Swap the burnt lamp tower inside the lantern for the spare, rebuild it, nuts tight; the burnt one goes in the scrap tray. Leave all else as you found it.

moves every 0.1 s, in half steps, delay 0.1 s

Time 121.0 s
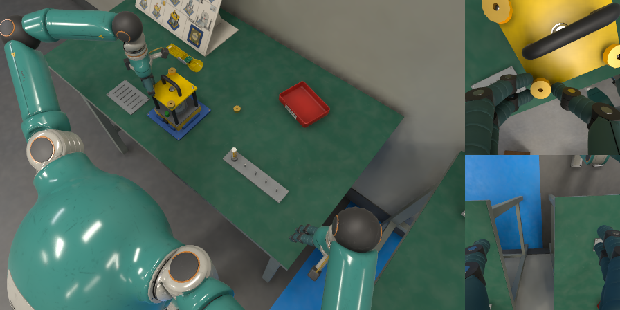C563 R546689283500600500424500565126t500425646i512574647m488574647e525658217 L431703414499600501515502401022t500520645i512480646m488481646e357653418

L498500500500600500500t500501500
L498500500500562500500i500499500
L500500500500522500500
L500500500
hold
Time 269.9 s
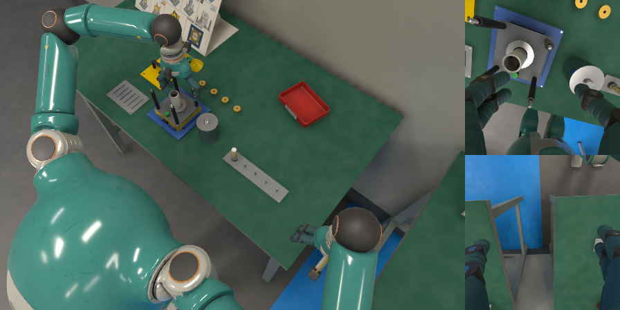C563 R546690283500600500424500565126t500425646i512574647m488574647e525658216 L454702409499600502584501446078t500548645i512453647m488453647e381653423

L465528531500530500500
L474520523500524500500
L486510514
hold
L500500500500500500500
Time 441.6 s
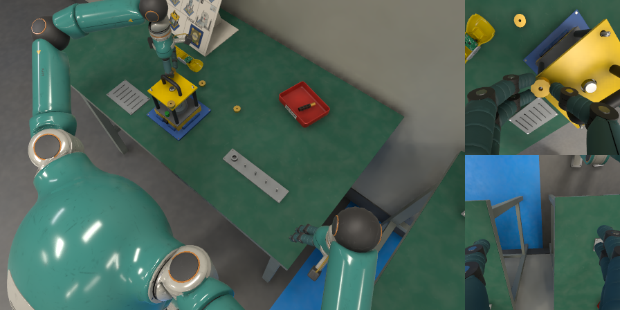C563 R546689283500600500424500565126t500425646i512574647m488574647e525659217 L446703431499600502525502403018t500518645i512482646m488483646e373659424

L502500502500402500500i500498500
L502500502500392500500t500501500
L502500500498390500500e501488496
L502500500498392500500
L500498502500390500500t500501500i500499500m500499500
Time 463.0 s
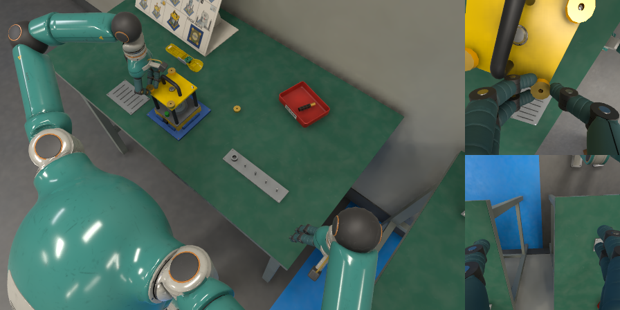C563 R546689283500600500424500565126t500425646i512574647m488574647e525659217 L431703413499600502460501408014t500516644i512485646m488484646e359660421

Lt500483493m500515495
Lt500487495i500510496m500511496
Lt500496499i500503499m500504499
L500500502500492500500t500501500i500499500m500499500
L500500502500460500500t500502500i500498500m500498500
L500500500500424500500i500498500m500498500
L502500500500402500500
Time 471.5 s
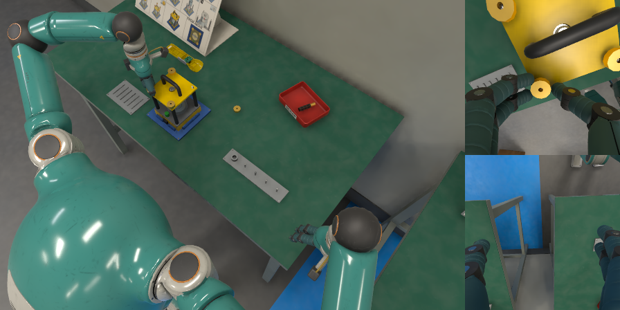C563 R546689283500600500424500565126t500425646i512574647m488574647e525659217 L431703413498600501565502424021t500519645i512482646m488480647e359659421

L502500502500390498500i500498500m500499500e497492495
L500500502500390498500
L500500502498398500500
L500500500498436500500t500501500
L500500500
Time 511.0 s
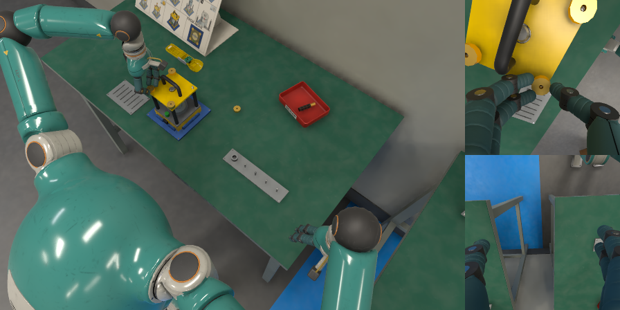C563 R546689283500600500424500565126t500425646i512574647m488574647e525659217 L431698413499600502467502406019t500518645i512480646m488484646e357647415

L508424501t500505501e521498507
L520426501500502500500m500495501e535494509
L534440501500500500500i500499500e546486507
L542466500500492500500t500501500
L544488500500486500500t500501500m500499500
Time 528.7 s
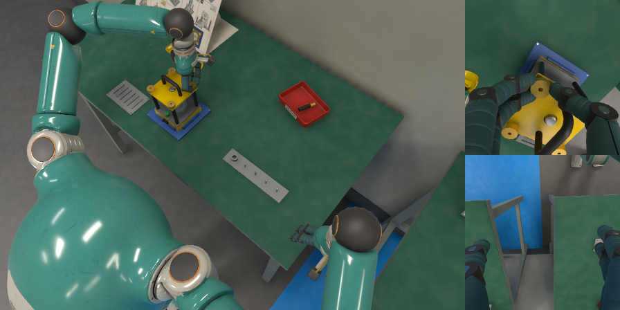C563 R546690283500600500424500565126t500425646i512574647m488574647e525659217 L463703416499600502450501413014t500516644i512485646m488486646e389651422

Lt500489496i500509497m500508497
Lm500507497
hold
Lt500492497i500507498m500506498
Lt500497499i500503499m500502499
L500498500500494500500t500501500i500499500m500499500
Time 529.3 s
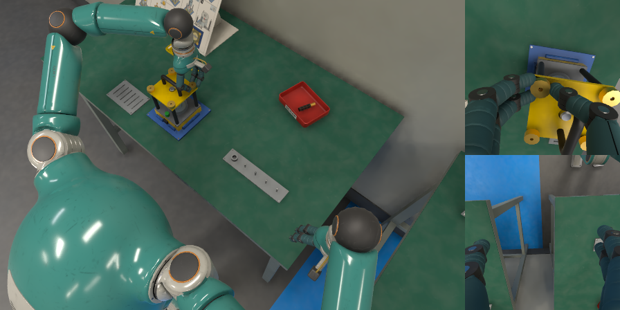C563 R546689283500600500424500565126t500425646i512574647m488574647e525659217 L463703415499600502443501418015t500516645i512484646m488484646e389651422

L500500500500460500500t500502500i500498500m500498500
L500500500500422500500t500502500i500498500m500498500
L502500500500400500500e501484492
L504500501500394500500
L502500500500392500500
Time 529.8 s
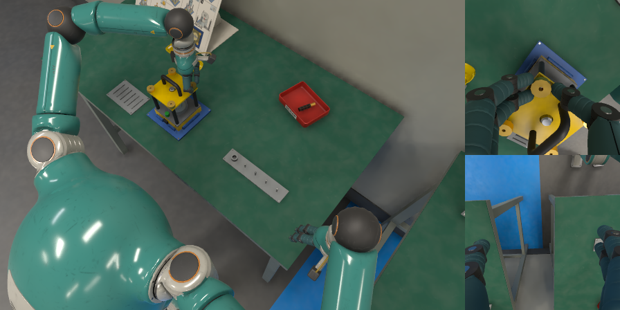C563 R546689283500600500424500565126t500425646i512574647m488574647e525659217 L464703416499600502518502402020t500519645i512481647m488482646e389648421

L502500500498390500500e501486494
L502500500498390500500
L502500500500390500500
L502500502500390502500e501486492
L502498502500396500500t500501500i500499500m500499500
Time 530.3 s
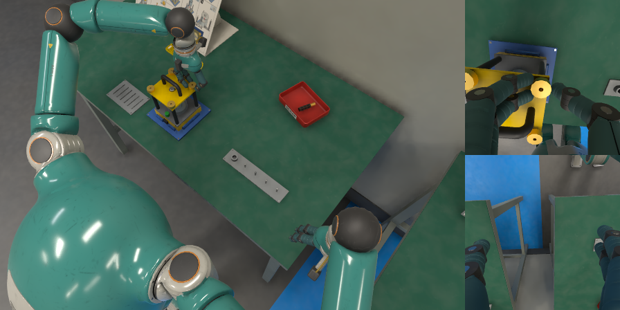C563 R546690283500600500424500565126t500425646i512574647m488574647e525659217 L464703416499600501590502456020t500519645i512481647m488482646e390645419

L500500500500436500500
L500500500500478500500
hold
Lt500501501i500499500m500499501
Lt500497501i500504500m500503501
Lt500497499i500503499m500502500
Lt500487495i500512497m500510497
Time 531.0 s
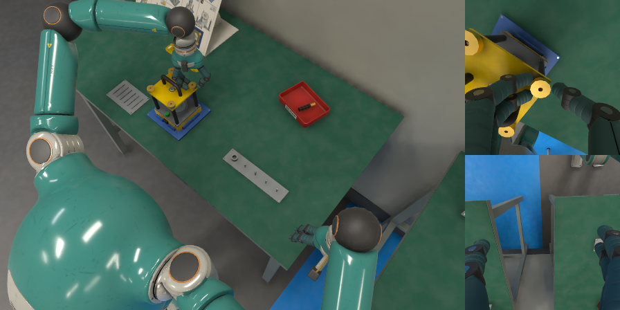C563 R546689283500600500424500565126t500425646i512574647m488574647e525659217 L464703416499600501599501484021t500519646i512482647m488481647e390644418

L500502500t500496499i500503499m500504499
L500500500500508500500t500491497i500506498m500508497
L500500498500542500500t500486495i500510496m500512496e500500500
L500500498500578500500t500485494i500511496
L498500498500598500500
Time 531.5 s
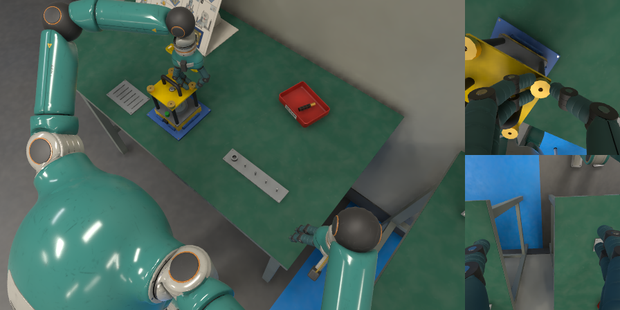C563 R546689283500600500424500565126t500425646i512574647m488574647e525659217 L464703416499600501589502455014t500515645i512484646m488484646e390645419

L498500500500606500500t500488495i500510497m500511497e501512506
L498500500500610500500i500509497m500510497
L498500500500608498500t500489496m500509497
L496500499500608498500t500491496i500507497m500508497e495510505
L496500499500610500500t500492497i500506498m500507498
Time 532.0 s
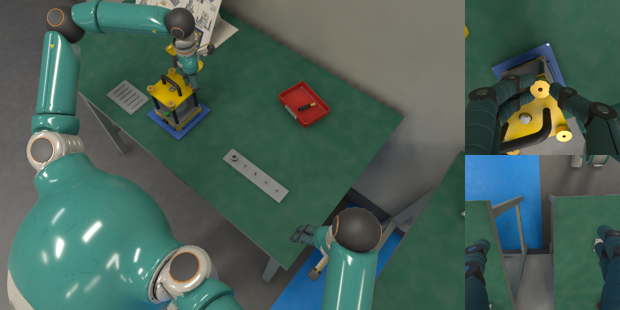C563 R546689283500600500424500565126t500425646i512574647m488574647e525659217 L464703415499600501519502402014t500516645i512485646m488484646e389649421

L498500502502610500500t500493497i500505498m500506498
L498500502500604500500
L498500502500564500500t500493498m500505498
Lm500506498e498498500
L500500500500504500500
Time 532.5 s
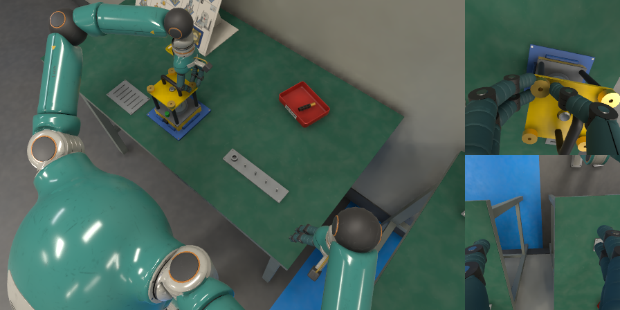C563 R546689283500600500424500565126t500425646i512574647m488574647e525659217 L463703416499600502442501418015t500516645i512484646m488484646e389651422

hold
hold
Lt500495498i500503499m500504499
L500500500500492500500t500498500i500501500m500501500
L500500500500458500500t500501500i500499500m500499500
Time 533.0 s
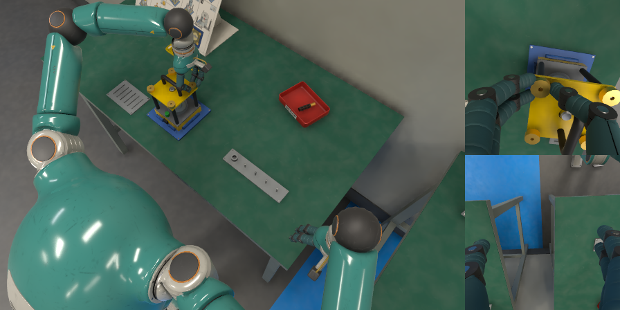C563 R546689283500600500424500565126t500425646i512574647m488574647e525659217 L463703415499600502447501415016t500517645i512484646m488483647e389651422

L500500500500422500500t500502500i500498500m500498500
L502500500500402500500t500503500i500497500m500497500e501484492
L502500500500394500500
L502500500500392500500
L502500500498392500500t500501500e501484492
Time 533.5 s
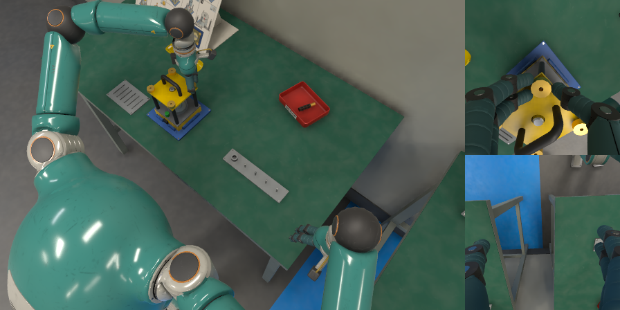C563 R546689283500600500424500565126t500425646i512574647m488574647e525659217 L464703416499600502538502408022t500520646i512481646m488480647e390648421

L502500500498390500500t500501500
L502500500500390500500t500501500i500499500
L502500500500390500500t500501500
L502500502500398500500e501484492
L502500502500436500500
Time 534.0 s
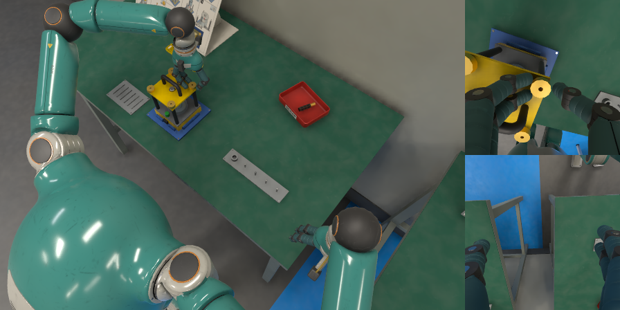C563 R546689283500600500424500565126t500425646i512574647m488574647e525659217 L464703416499600501597501474024t500521646i512480646m488480647e389644419

hold
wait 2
Lt500499499m500501499
L498500500t500491497i500506498m500507498
Lt500497500i500503500m500504500
L500500500500508500500t500494498i500505499m500505499
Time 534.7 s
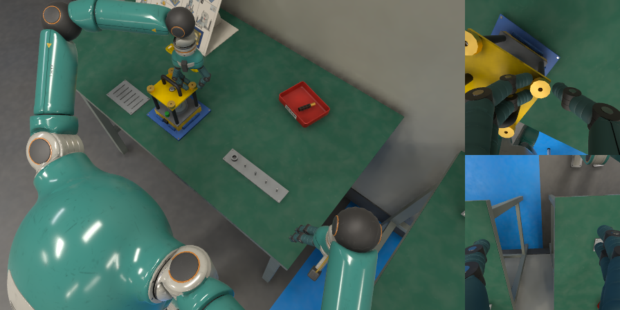C563 R546689283500600500424500565126t500425646i512574647m488574647e525659217 L464703416499600501599501483018t500518644i512482646m488483646e389644418

L500500498500540500500t500484493i500512496m500512496
L500500498500576500500t500473486i500521491m500520491
L498500500500600500500t500477488i500519492m500518492e501510504
L498498500500608500500t500478490i500518493
L498498500500608500500t500480491i500516494m500516494
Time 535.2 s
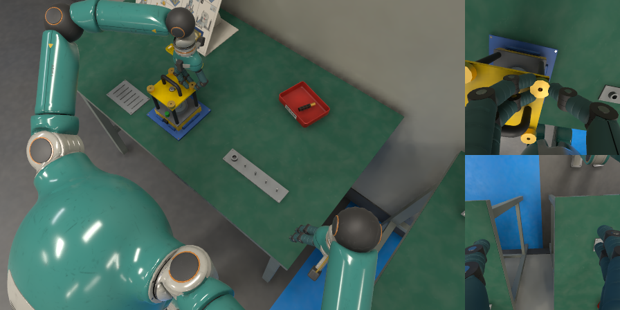C563 R546690283500600500424500565126t500425646i512574647m488574647e525659217 L464703416498600501564502423012t500515644i512485645m488485645e390647420

L496498499500608500500t500482491i500515494m500515494e497510506
L496500499502610498500t500483492i500514495m500514495
L498500500500610498500t500484493i500513495m500513495
L498498500500610500500t500485493m500512495e499514506
L498498500500602500500t500486494i500512496
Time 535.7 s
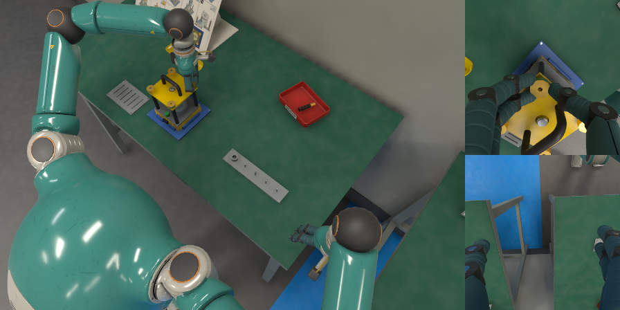C563 R546690283500600500424500565126t500425646i512574647m488574647e525659217 L463703416499600502467501405013t500515644i512484646m488485646e389650421

L498500500500564500500m500511496
L500500500500522500500t500487495i500511496
hold
Lt500488495m500510496
Lt500491496i500508497m500507497
Lt500497499i500503499m500503499
L500500500500492500500t500501500i500499500m500499500
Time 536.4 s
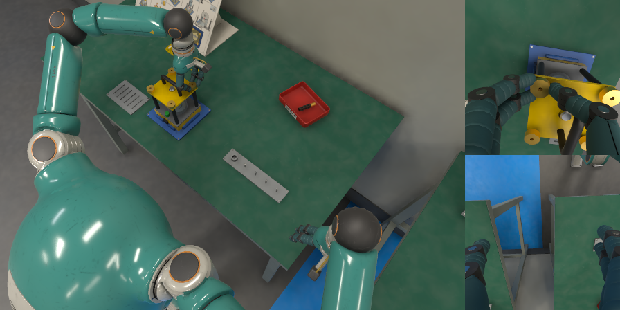C563 R546689283500600500424500565126t500425646i512574647m488574647e525659217 L463703416499600502442501418014t500516644i512484646m488485646e389652422

L500500500500460500500t500502500i500498500m500498500
L502500498500424500500t500502500i500498500m500498500e501486494
L502500498500402500500
L502500500500394500500
L502500500498390500500e501484492
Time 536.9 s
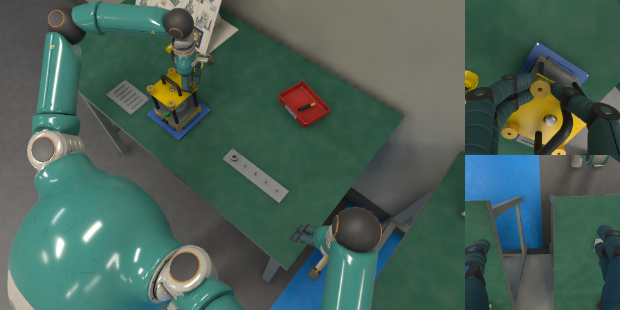C563 R546689283500600500424500565126t500425646i512574647m488574647e525659217 L463703415499600502508502400020t500518645i512481646m488481646e389649421

L502498500500390500500m500500499
L502500500500390500500t500501500i500499500m500499500
L502500502500390500500e501488494
L502500502498390500500
L502500500498396500500t500501500e499484492
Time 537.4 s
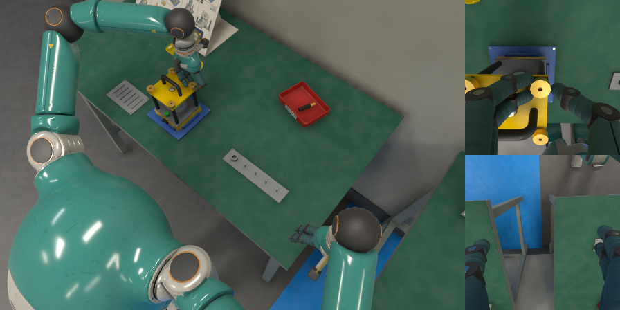C563 R546689283500600500424500565126t500425646i512574647m488574647e525659217 L464703416499600501585502447021t500519645i512481646m488481646e390645419

L500500500500436500500m500499500
L500498500500478500500t500501500
Lt500501501
Lt500501501m500499501
Lt500498501i500503501m500503501
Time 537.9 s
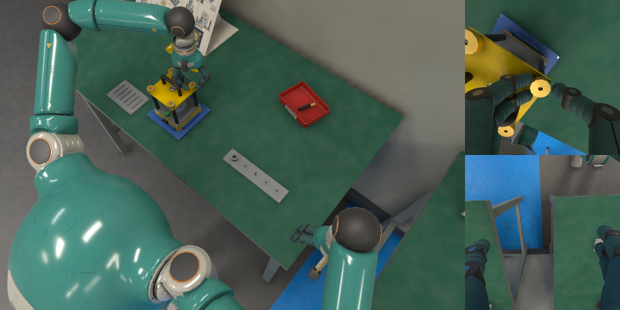C563 R546689283500600500424500565126t500425646i512574647m488574647e525659217 L464703416499600500599501484023t500521645i512481646m488480647e389644418

Lt500497499i500502500m500502500
L500500502500502500500t500486495i500510497m500511497
Lt500476489i500519493m500519493
L500500500500508500500t500478490m500517493
L500500500500540500500t500480491i500516494
L498500500502578500500t500482492i500514495m500514495
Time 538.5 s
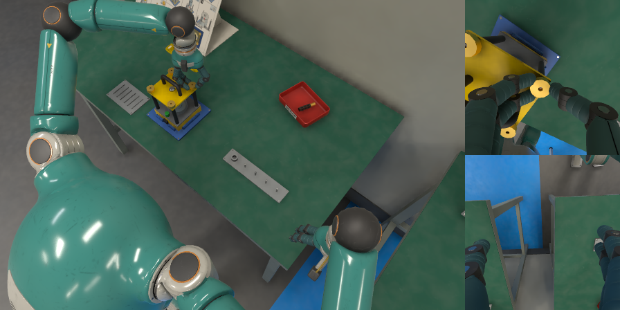C563 R546689283500600500424500565126t500425646i512574647m488574647e525659217 L464703416499600500596501471014t500516644i512484646m488484646e390645419

L498500498502598500500t500484493i500512495m500512495e499510506
L498500498500606500500t500486494i500511496m500511496
L498500500500610500500i500510496m500510496
L498500500500610500500t500487494e497512506
L498500500500610500500t500487495
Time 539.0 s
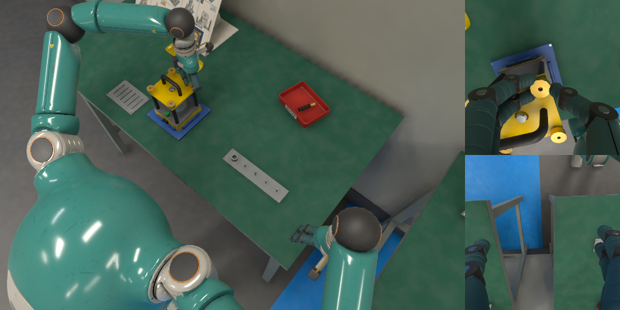C563 R546690283500600500424500565126t500425646i512574647m488574647e525659217 L463703416498600502519502402015t500516644i512484646m488484646e390648421

L498500500500610500500
L498500502500610500500e497512506
L498500502500602498500
L498500500500564498500
L500500500500522500500
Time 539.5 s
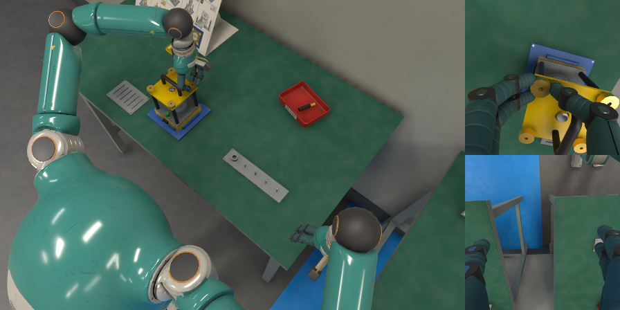C563 R546689283500600500424500565126t500425646i512574647m488574647e525659217 L463703416500600502443502418015t500516645i512484646m488484646e389652422

L500500500500504502500
hold
hold
Lt500490496i500508497m500507497
L500500500500492500500t500497499i500503499m500502499
L500500498500460500500t500501500i500499500m500499500
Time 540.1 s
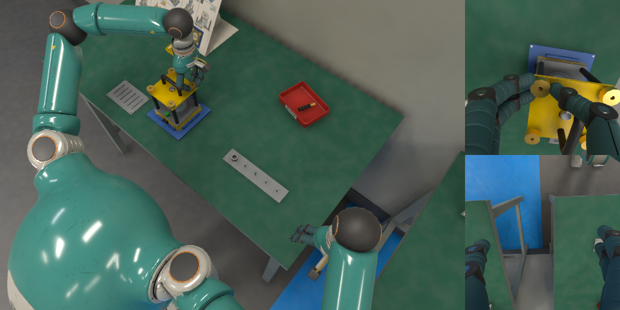C563 R546689283500600500424500565126t500425646i512574647m488574647e525659217 L463703416499600502444501417016t500516645i512484646m488483646e389652422

L502500498500424500500t500502500i500498500m500498500e499486494
L502500500500402500500t500502500i500498500
L502498500500392500500
L502500500500390500500i500499500e501484492
L502500500500390500500
